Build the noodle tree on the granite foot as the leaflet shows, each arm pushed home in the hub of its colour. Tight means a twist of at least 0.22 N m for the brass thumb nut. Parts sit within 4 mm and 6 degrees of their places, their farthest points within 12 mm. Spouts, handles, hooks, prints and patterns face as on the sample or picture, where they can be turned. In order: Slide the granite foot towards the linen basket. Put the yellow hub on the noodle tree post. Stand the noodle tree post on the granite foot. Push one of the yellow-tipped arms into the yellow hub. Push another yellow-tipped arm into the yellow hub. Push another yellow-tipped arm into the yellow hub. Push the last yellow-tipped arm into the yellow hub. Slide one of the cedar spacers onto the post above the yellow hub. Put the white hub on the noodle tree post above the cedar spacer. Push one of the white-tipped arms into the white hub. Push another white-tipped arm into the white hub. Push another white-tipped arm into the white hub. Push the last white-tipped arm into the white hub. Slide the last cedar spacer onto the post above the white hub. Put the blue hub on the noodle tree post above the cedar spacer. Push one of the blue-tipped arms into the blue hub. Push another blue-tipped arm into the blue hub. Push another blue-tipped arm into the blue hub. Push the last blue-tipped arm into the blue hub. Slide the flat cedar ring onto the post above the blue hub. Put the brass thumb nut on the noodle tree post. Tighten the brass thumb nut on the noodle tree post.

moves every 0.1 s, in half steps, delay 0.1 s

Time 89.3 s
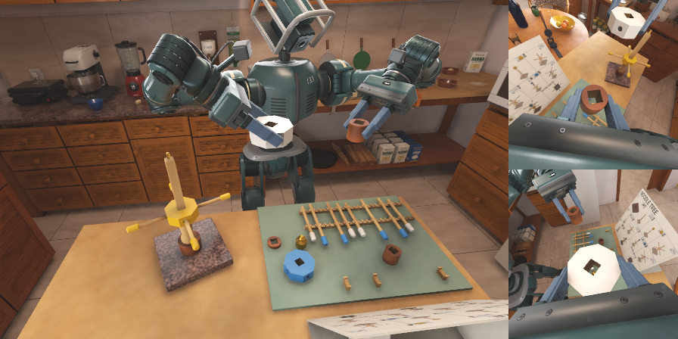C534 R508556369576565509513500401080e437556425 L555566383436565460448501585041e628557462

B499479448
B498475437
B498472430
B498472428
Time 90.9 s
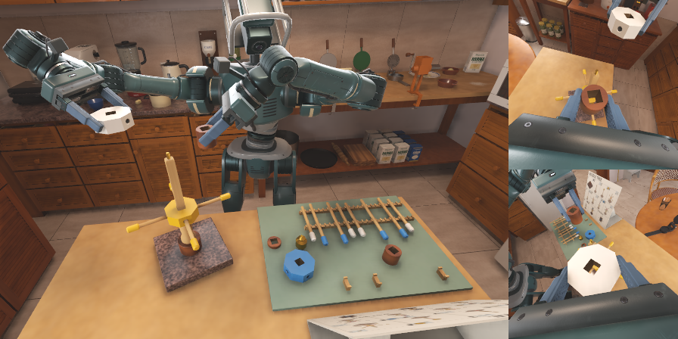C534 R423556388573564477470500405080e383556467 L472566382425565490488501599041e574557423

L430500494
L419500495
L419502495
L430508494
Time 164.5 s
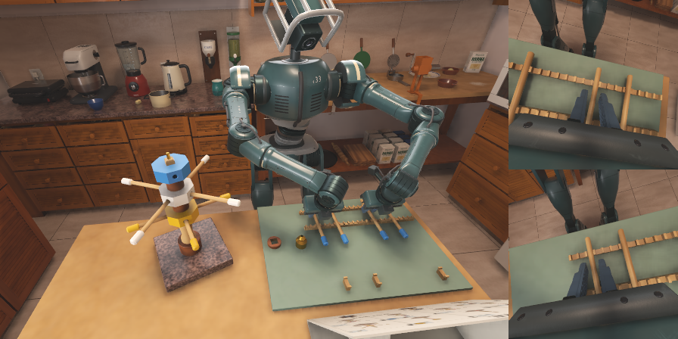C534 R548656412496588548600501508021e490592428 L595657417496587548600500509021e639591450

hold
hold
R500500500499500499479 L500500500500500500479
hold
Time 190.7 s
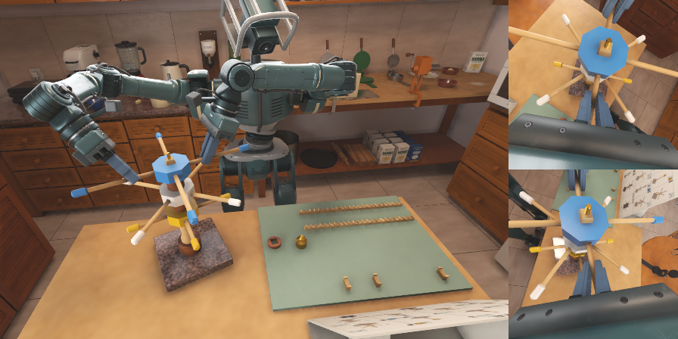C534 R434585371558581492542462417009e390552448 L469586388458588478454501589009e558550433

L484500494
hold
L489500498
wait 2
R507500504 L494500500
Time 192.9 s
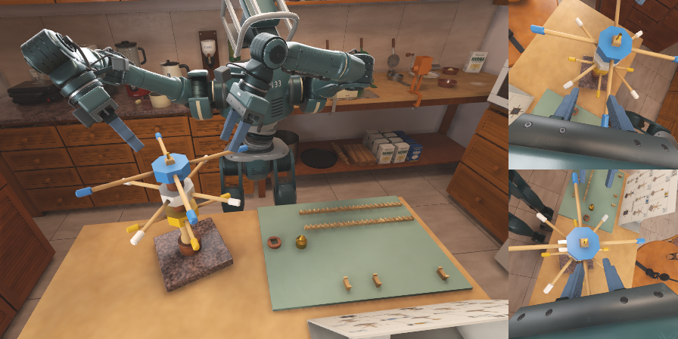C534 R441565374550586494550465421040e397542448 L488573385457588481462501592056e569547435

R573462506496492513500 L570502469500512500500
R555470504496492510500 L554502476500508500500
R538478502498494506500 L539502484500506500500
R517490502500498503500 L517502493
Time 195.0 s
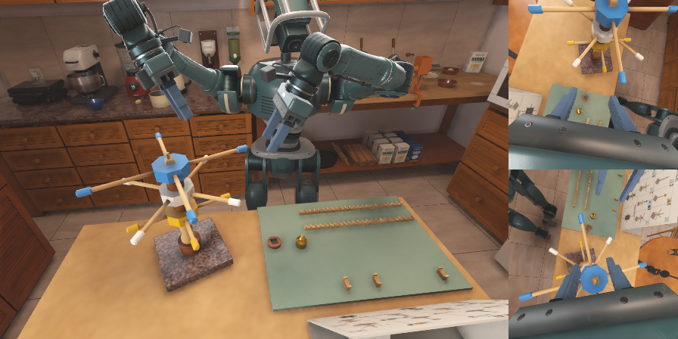C534 R462557392540591487543469415048e428535467 L509574387454588494488500599058e593551428

B497515487
B499509492
hold
hold
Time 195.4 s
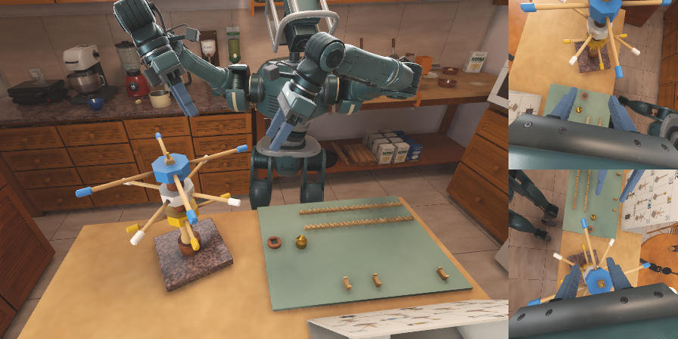C534 R464557395539591485540469414048e433535472 L511574388453588496492500600058e596551426

hold
L500500500
hold
hold
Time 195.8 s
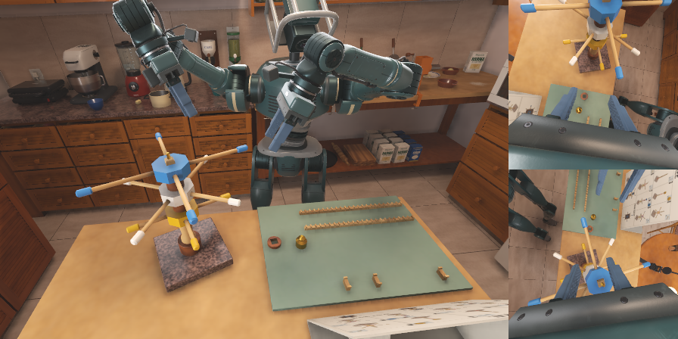C534 R464557395539591485540469414048e433535472 L510574388454588496492500600058e596551426

hold
hold
L503520500500502500500
L504542498500506500500
L505570497500510500500
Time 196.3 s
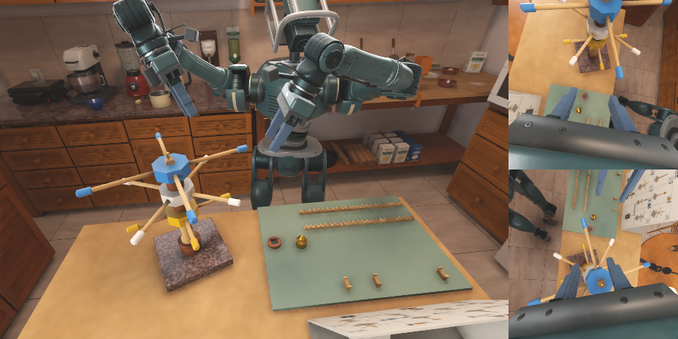C534 R464557395539591485540469414048e433535472 L510575388454588496492500600058e597552426

L507586495500512500500
L508598494500514500500
L508600494501516501500
L508602497500516503500
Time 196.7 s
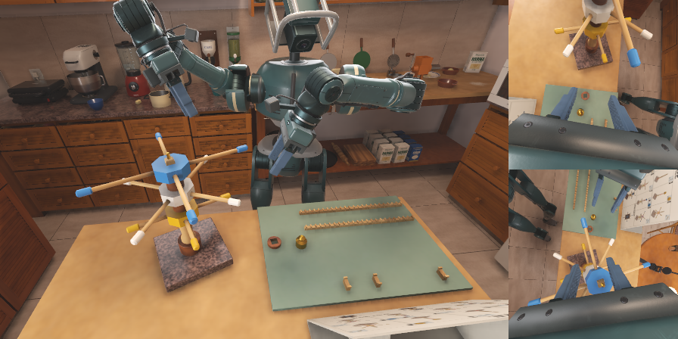C534 R464557395539591485540469414048e433535472 L512592387453589500501500600058e601561423

L508602497499514501500
L507598495499514501500
L507600495501514501500
L508602494501516501500
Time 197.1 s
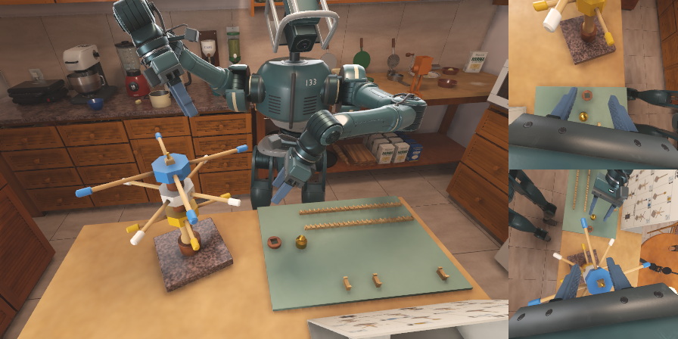C534 R464557395539591485540469414048e433535472 L513614386453588505512500599058e603573422

L508600494499514501500
L508596497499514501500
L508590497500514503500
L505572497500510503500
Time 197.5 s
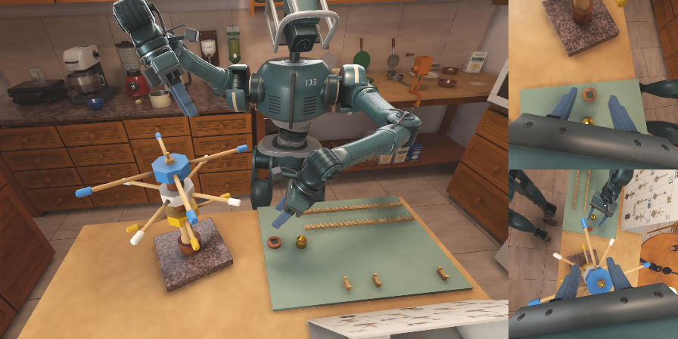C534 R464557395539591485540469414048e433535472 L515635385453587511523500597058e603585421

L503548497499506501500e497518503
L501524499
hold
hold
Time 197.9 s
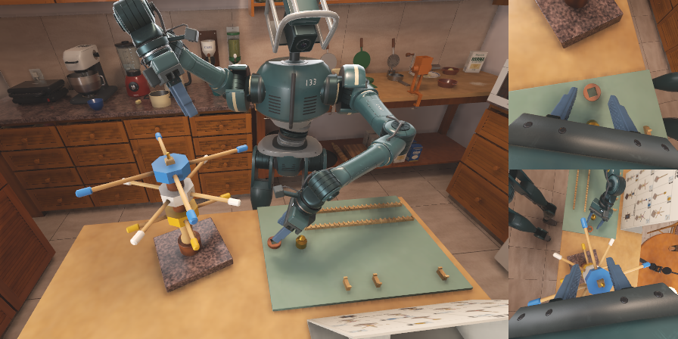C534 R464557395539591485540469414048e433534472 L516646385452587513528501596058e602590422

hold
hold
hold
L500498500
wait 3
L489518503
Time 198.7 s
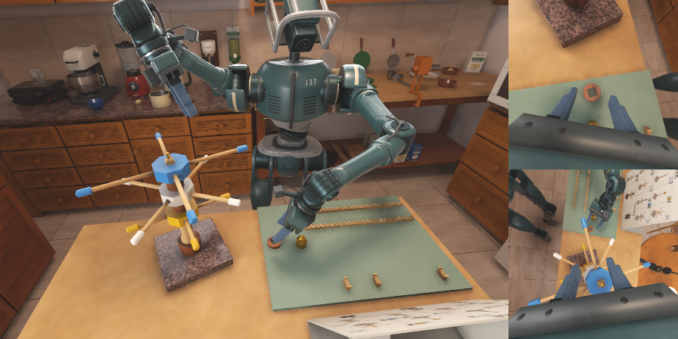C534 R464557395539591485540469414048e433535472 L516646385452587513528501596058e602590422

L481536507
L481546507501502499500
L489542503
L496538502
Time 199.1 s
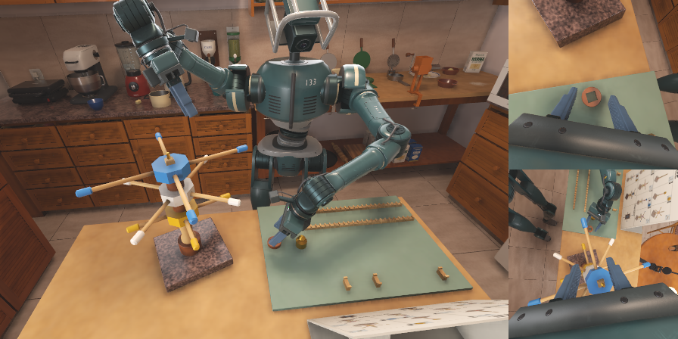C534 R464557395539591485540469414048e433535472 L513652386453587514529500596058e599593422

L499532501
L500518500
L500508500
hold
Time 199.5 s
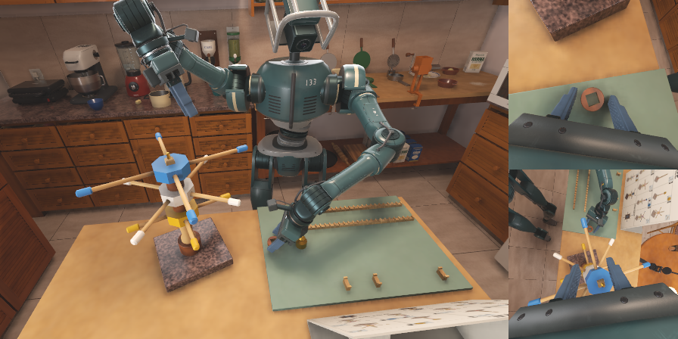C534 R464557395539591485540469414048e433535472 L513658386453587514529500596058e597597423

L500500500500500500460
L500498500500500500460
L500498500500500500460
L500500500500500500460
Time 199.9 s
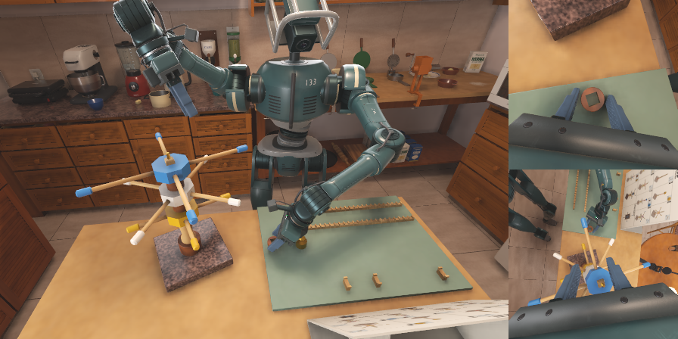C534 R464557395539591485540469414048e433535472 L513658386453587514529500596045e597597423

L500500500500500500490
L500500500500500500490
L500500500500500500490
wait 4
R518510492501500501500 L500486500
R537522482502502504500 L500470500
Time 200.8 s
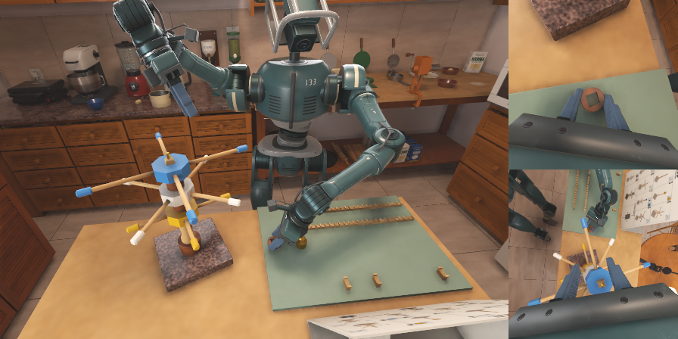C534 R464557395539591485539469414048e433535472 L513658386453587514529500596040e597597423

R561536471505504507500 L501450499
R574544465503504508500 L504440501
R581548460505504510500 L517434507497506500500
R584548460505504510500 L535438512494510498500
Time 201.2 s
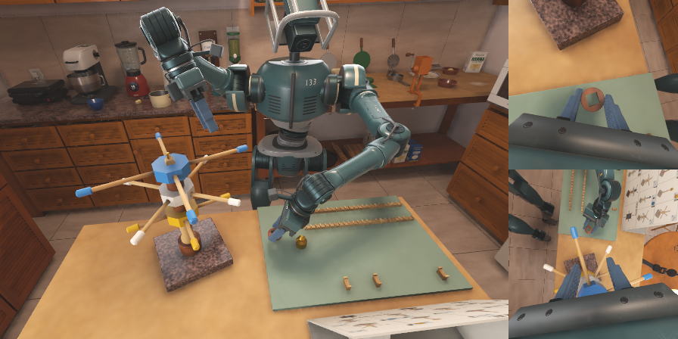C534 R479566388533593487539474411048e442535464 L514646387453587514530501595040e601590422

R585550458505504510500e569504452 L553454518490516496500
R585550458503504508500 L565470523488520495500
R583552461503504508500 L574482526488522495500
R579556466505504510500 L575486527488522495500
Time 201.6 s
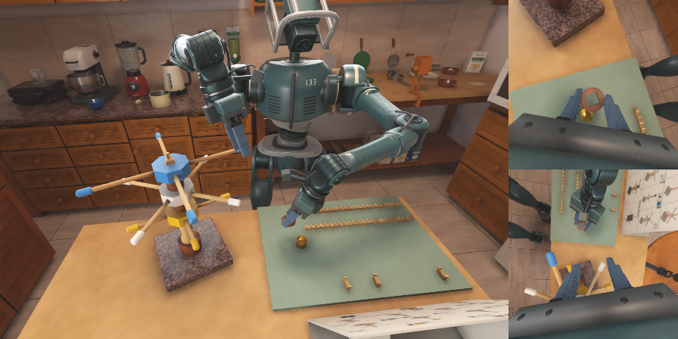C534 R495575380528596490538479410048e453536456 L525638390457589512541507591040e610586423

R578564470505504510500 L575486527487522494500
R574570477505506510500 L574486526487522494500
R569578486503506511500 L574486528490524494500
R562584494503504511500 L574488528490524494500e557482526
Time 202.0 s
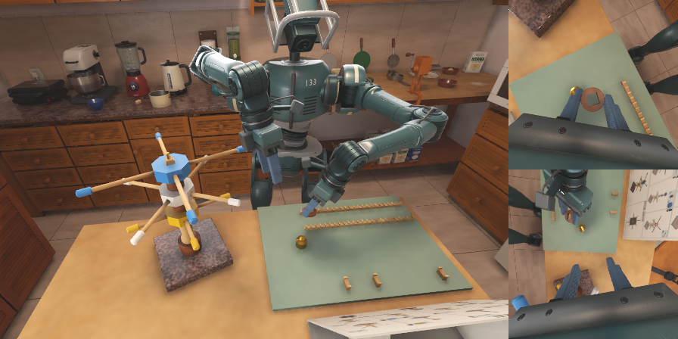C534 R511589374520598493536486408048e468542447 L541636396463592510555513582040e624583427

R555590501503504511500 L575486527490524494500
R549592509505506510500e539526486 L574486526490524494500
R541596517505506510500 L574486526490524494500
R534596522505504510500 L574486526491522492500
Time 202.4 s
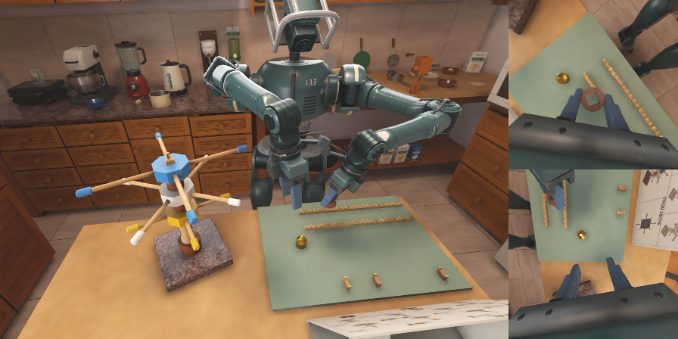C534 R523608375512599495533492406048e478549443 L556633402469595509569516570040e637580434

R530600527502504510500e510538485 L575486527491524492500
R529596528502504510500 L572486527493524493500
R526596528503504508500 L564488525493520493500
R526590525503504508500e519546488 L556488521494518495500
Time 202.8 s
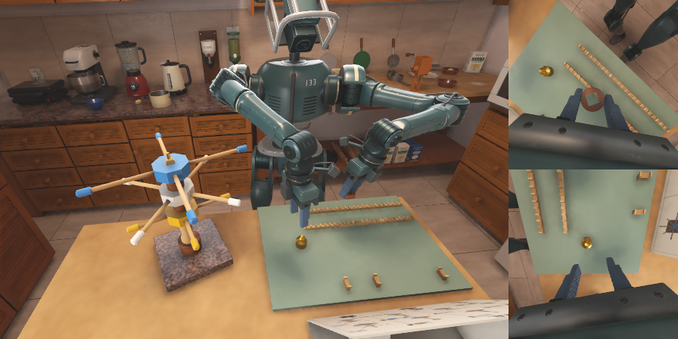C534 R529629380505600497531496405048e482556440 L572630408475596508581517556040e648579442

R520572520502504507500e515542489 L543492515496514496500
R515550513502502504500e508534494 L529496510497510497500
R507524507e504518496 L512498505
Re503506497
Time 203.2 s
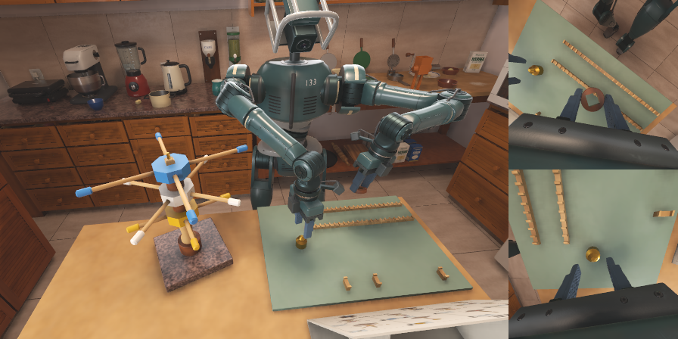C534 R533643384500600499529499404048e485565438 L580628411478597506586516548040e654578449

L500500500
hold
R500502500
R500522500
R499544499e501536493
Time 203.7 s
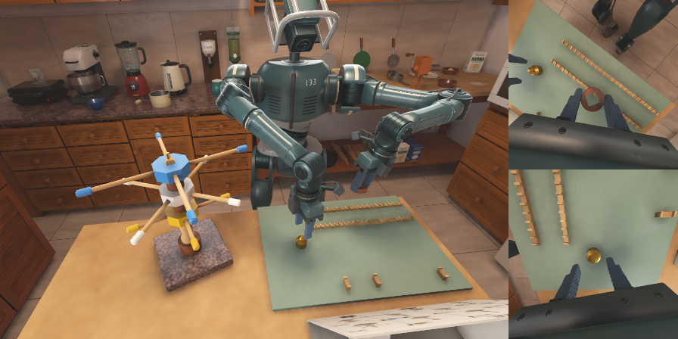C534 R533644384500600499529499404048e486566438 L580628411478597507586516548040e654578449

R499554499500500503500e500548494
R497552500
R500544500500500500500
R500534500
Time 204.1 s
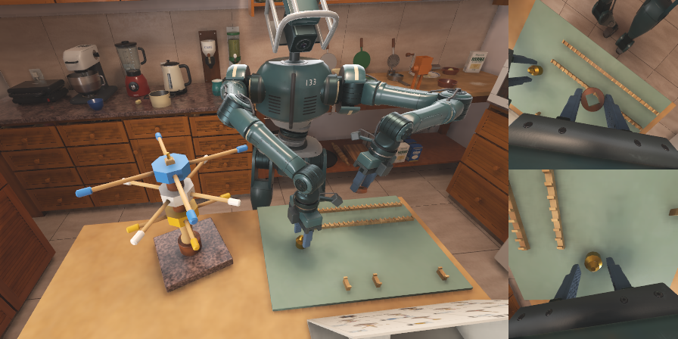C534 R533654384499600499529500404048e486574437 L580628411478597507586516548040e654578449

R500520500
hold
hold
R501500501500500500460
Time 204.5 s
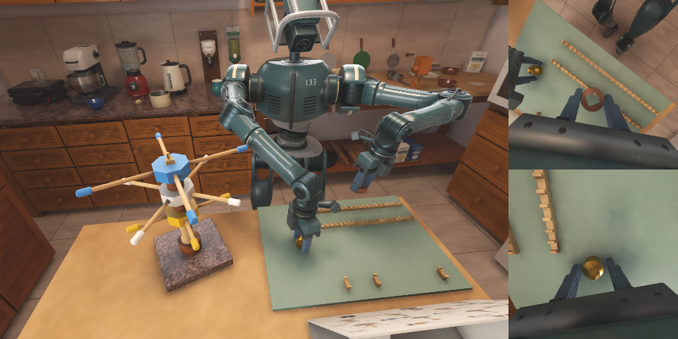C534 R533658384500600499529500404048e486577437 L580628411478597507586516548040e654578449

R501500501500500500460
R500500500500500500460
R500500500500500500462
hold
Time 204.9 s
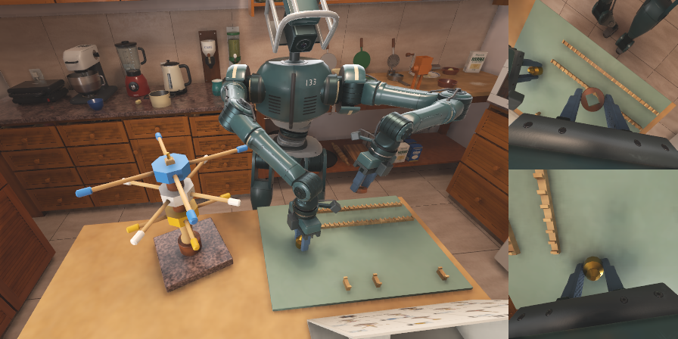C534 R533658384500600499529500404034e486577437 L580628411478597507586516548040e654578449

hold
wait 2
R500474500
R500446500
R496414502500496500500
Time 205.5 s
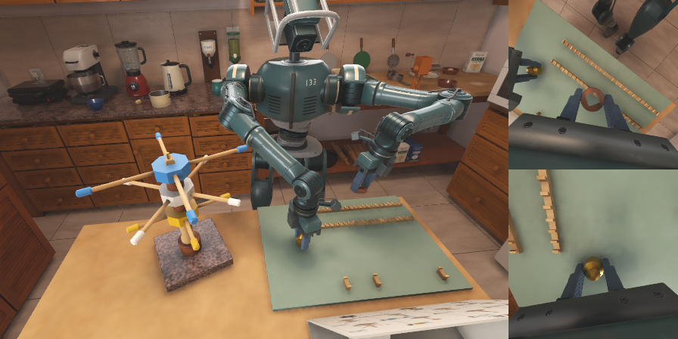C534 R533655384500600499529499404034e486576437 L580628411478597507586516548040e654578449

R492398509500490500500
R487390518500480500500
R480392528500472500500
R474392533500464500500e456426522
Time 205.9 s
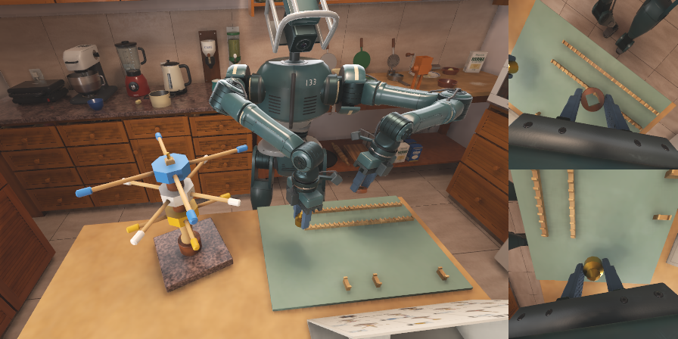C534 R531634387500600499539499408034e481563438 L580628411478597507586516548040e654578449

R471396536501462501500
R471396538501460501500
R471396538503460500500 L499496499
R472396537503460500500 L486484495501494501500
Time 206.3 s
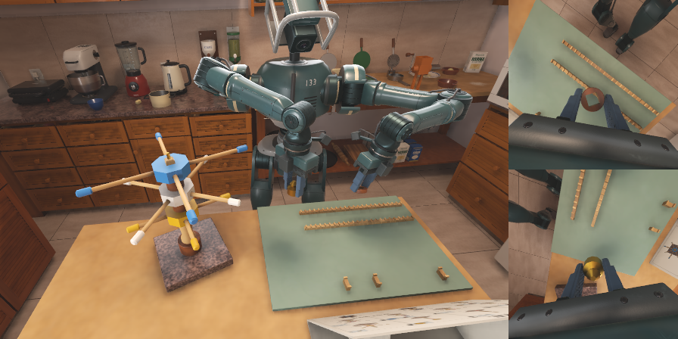C534 R525612395499600499563499422034e471549444 L580628411478597507586516548040e654578449

R471392536500458500500 L470468489503490503500
R472396537500458500500e468454536 L449446482506484502500
R470394537500460500500e472456537 L433430475509478505500e455466454
R470394537501460501500e475462534 L425420473509474508500
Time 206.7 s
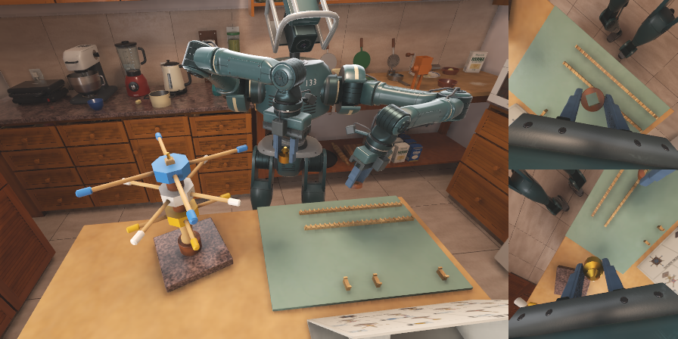C534 R519590403500600499583500444034e462539450 L572620408476597508581516556040e650576445

R471396538501460501500e479468532 L423418472509474508500
R472396537500460500500e483468531 L423418472510476506500
R471396536500460500500e489470530 L425418473510476506500
R471396536501460501500e496468531 L422418473510474506500
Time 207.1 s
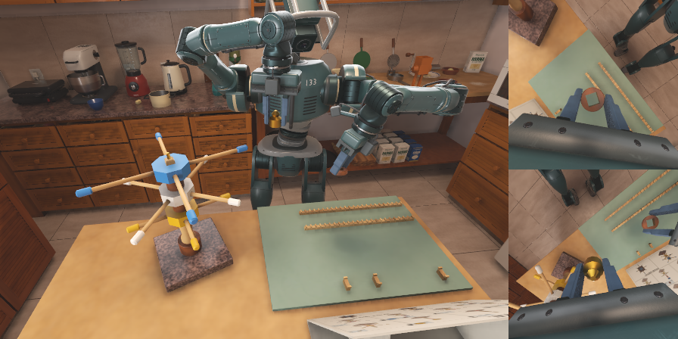C534 R513568411500600499596500471034e458532458 L556602402469595510568515571040e638567435

R472398537501460501500e504458541 L422418473510474506500
R472396537500460500500e511450550 L423418472510476506500
R472396537500460500500e517452550 L425418473510476506500
R475408534501464501500e525456547 L426422474510476506500
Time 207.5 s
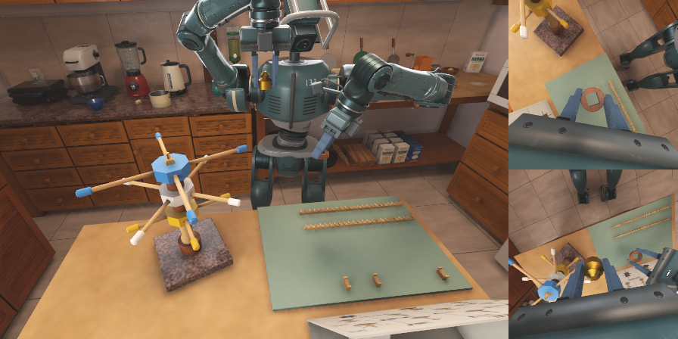C534 R507546419500600499600500500034e458523466 L540585396463592511553511584040e622559429

R479422527501470501500e536450556 L429424474510476506500
R487448518500480500500e535458550 L444440479509482505500
R494472510499490499500e523476534 L464460486507488504500
R497490503e512490516 L481480491
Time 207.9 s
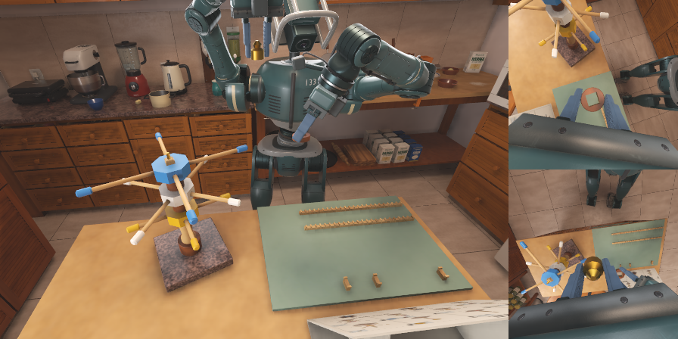C534 R503532424500600499598500519034e464513477 L526570391458590512540507591040e605551427

Re504496504
hold
L501500501
hold
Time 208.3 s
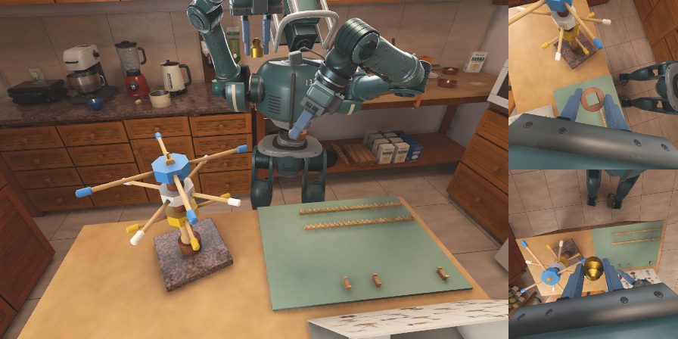C534 R503531424500600499598500520034e466512479 L525569391457590512538506592040e602550427

hold
B500499500
L500500500 B501496502
B501492504
B502488506
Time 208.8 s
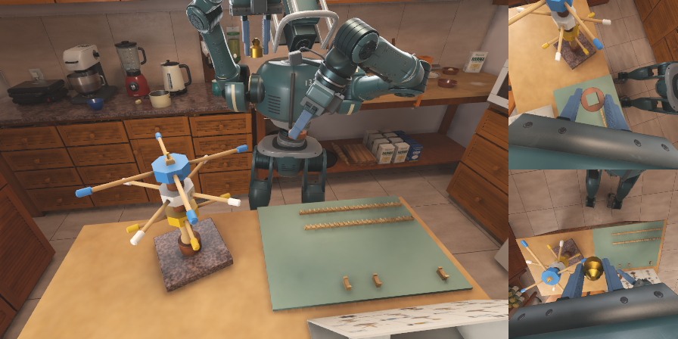C534 R502531424500600499598500520034e465512479 L525569391457589512538506592040e602550427

B502483507
B503479508
B504476510
B505473512
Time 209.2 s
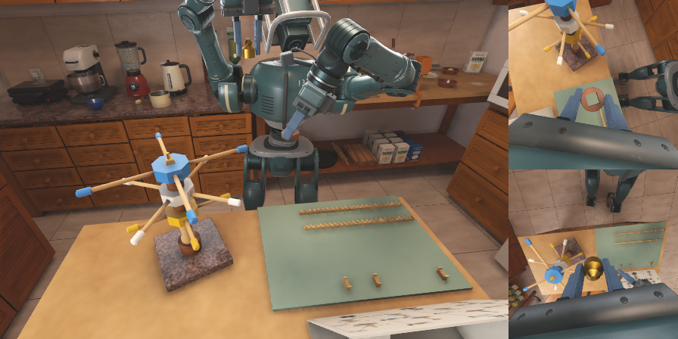C534 R495531423500600499597500523034e457512476 L519569390457590511536506593040e595550429

B505470514
B505468514
B505466515
B506463516
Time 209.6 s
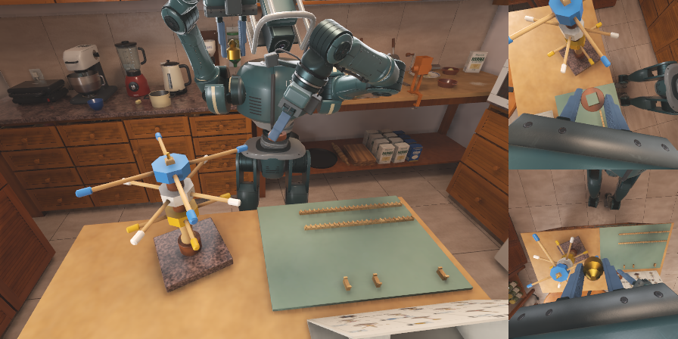C534 R487531421500600499597500526034e448512474 L512569389456590509532506594040e588550430

R500498500 B506461517
B507461517
B507461517
B506461517
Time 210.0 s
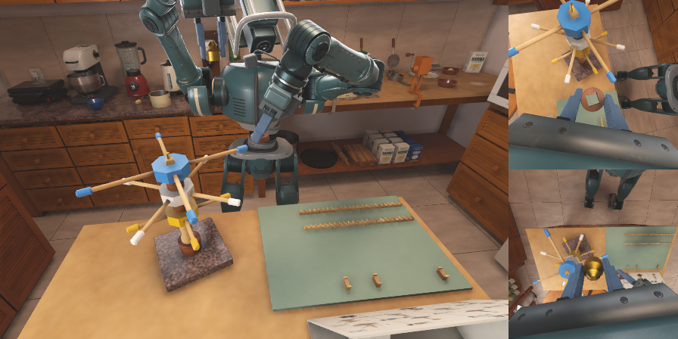C534 R475531418500600499595500531034e434512469 L502569387456590507528506596040e576550432

B506462517
B506463517
B506464516
B505466515
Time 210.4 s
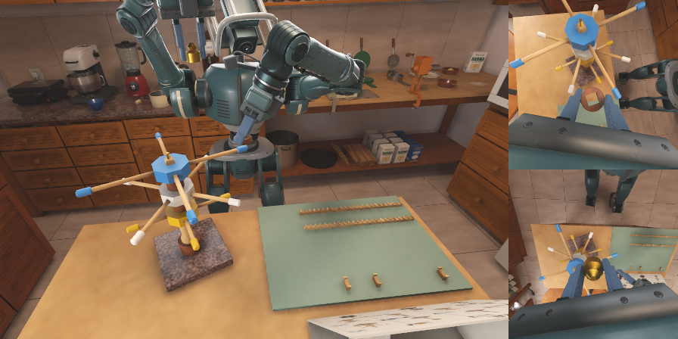C534 R463531414500600499593500536034e417512461 L491569385456590505522506597040e561550434

B505468514
B505472512
B504474511
B503478510
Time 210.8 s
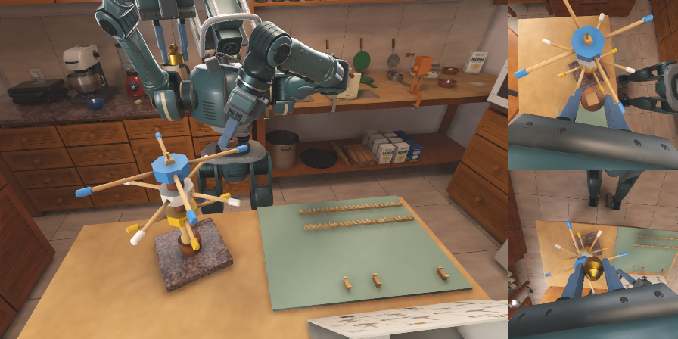C534 R455531411500600499592500539034e409512458 L484569383456590503519506598040e553550434

B503481508
B503486506
B502490505
B501494503
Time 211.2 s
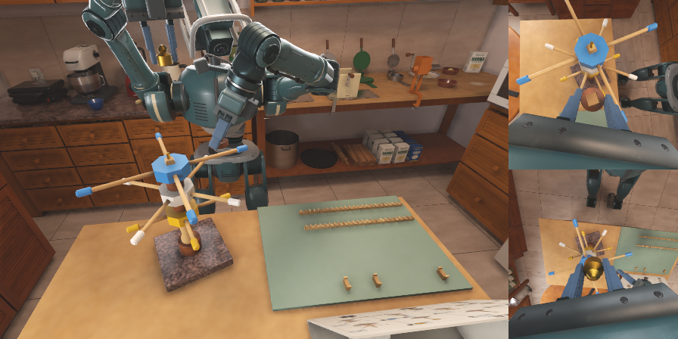C534 R450531409500600499591500541034e402512454 L479569381456590502517506598040e547550434

hold
hold
hold
hold
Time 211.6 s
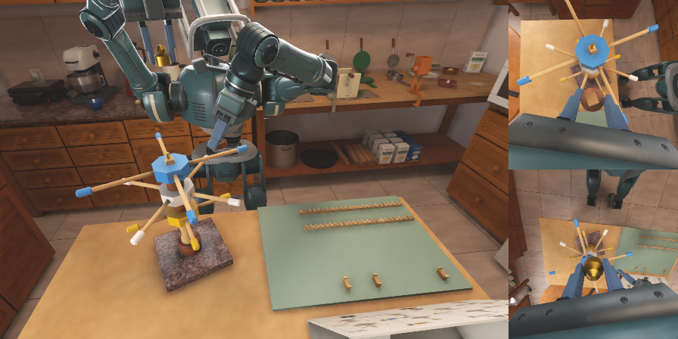C534 R450531409500600499591500542034e401512453 L479569381456590502517506598040e546550434

hold
L480500498501496501500
L459498498504492504500
L436498497507488504500
